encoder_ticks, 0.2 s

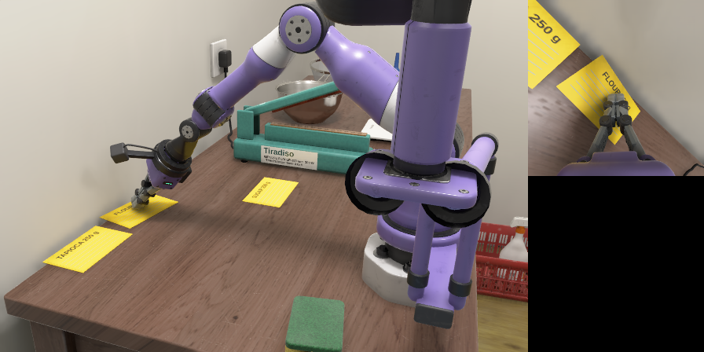R joints 5 46 92 1 2 125, 498 -51 19, 63 -7 -77, 57 -64 52, 0. Camera -10 692 436, 31 -87 -39, -94 -34 1
2110,2575,3094,2056,2074,3476,0

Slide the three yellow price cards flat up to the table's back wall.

2111,2590,3081,2050,2066,3471,1
